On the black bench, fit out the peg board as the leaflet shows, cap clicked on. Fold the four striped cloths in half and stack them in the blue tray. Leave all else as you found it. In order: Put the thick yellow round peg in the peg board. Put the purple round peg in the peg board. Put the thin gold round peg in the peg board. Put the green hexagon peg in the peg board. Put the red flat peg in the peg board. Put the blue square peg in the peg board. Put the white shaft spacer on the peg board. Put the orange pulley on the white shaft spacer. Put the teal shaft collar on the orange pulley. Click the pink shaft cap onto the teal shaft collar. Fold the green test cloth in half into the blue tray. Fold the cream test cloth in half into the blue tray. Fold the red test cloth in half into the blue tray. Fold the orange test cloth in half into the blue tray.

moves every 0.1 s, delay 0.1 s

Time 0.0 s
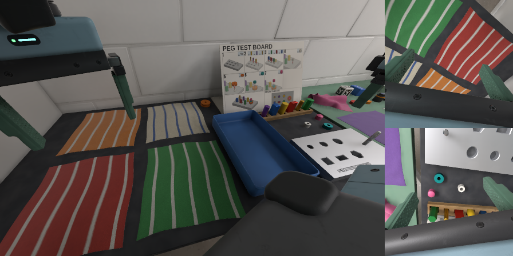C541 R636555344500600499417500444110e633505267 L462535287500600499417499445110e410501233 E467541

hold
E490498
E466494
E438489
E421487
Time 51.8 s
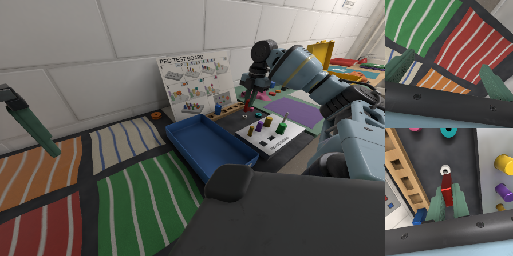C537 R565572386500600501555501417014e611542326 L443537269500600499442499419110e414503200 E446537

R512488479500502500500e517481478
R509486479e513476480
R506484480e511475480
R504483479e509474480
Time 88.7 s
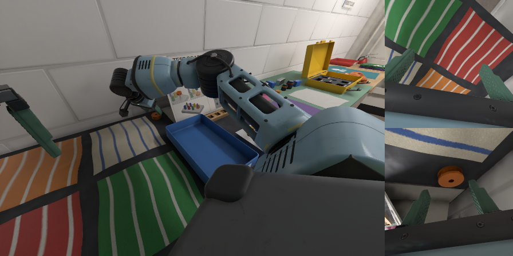C537 R455585392522582553408500538066e515527343 L443538269500600499442499419110e414503200 E446537

R499510507
R501509506
R501509506
R502508506
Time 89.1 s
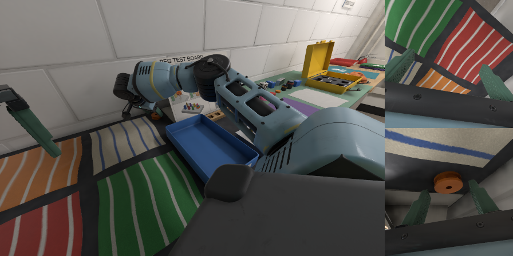C537 R455589395522582553408500538066e514530343 L443538269500600499442499419110e414503200 E446537

R502508505
R502507505
R502506504
R501503502499500500500
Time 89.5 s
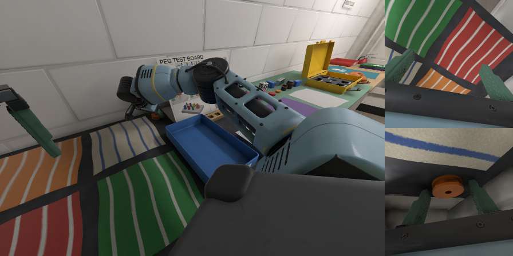C537 R456592397522582553408500538066e514531343 L443538269500600499442499419110e414503200 E446537

hold
hold
hold
R500500500500500500460
R500500500500500500460
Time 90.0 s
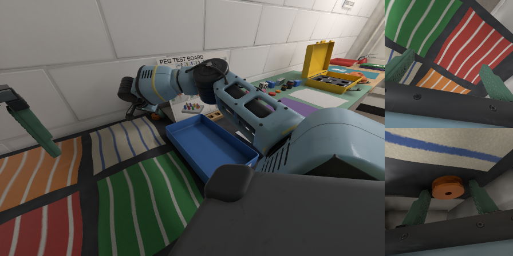C537 R456592397522582553408500538066e514532343 L443538269500600499442499419110e414503200 E446537

R500500500500500500460
R500500500500500500460
R500500500500500500490
R500500500500500500490
R500500500500500500490
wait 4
R500497498
R500493496
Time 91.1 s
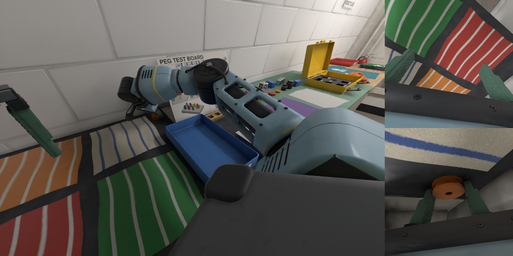C537 R456592397522582553408500538049e514531343 L443538269500600499442499419110e414503200 E446537

R501487494
R501483492
R501481491
R502482490
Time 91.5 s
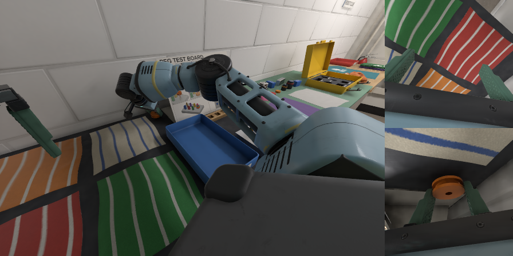C537 R456586394522582553408500538049e516527343 L443538269500600499442499419110e414503200 E446537

R504483488
R506483485
R510482479
R514481474500500500500e519489504
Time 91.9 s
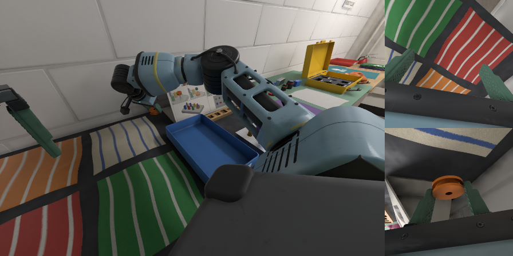C537 R458578388522582553408500538049e521522344 L443538269500600499442499419110e414503200 E446537

R517480472
R519481472
R523481473
R528481474
